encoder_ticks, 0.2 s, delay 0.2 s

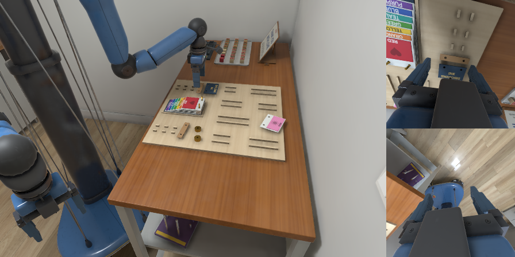R joints -7 9 105 0 -113 7, 474 -166 90, 0 0 -100, 0 -100 0, 94. L joints 74 0 112 0 -112 142, 179 548 72, 0 0 -100, -58 81 -1, 94. Torso joints 730. Base. Camera 940 -117 626, -60 48 -64, 66 75 -5
1966,2147,3240,2048,757,2130,94,2885,2050,3320,2051,773,3667,94,730,0,0,2048

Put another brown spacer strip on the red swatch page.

1966,2147,3241,2048,757,2130,94,2901,2052,3268,2047,825,3650,94,730,0,0,2048
